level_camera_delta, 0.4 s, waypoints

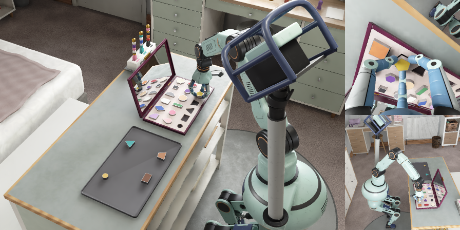R 165 1240 1460, -1 100 1, -42 1 -91, 29, tips 0 -20 146, 19 12 146, -22 13 147. Base. Camera 1272, 2 69 72, 100 -2 0

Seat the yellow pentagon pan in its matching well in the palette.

R500506500499500499485t499506498i491498497m512493494 B500500500
